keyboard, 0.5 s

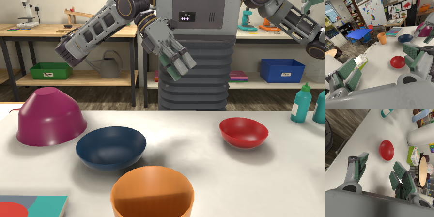R 59 222 721, 62 72 -32, 17 -52 -84, 68. L 419 45 699, -64 37 -68, -71 5 70, 112. Camera 397, 1 43 90, 100 -1 0

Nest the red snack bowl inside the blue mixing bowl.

R> d67 f37 s22 k6 q10 j15 x21
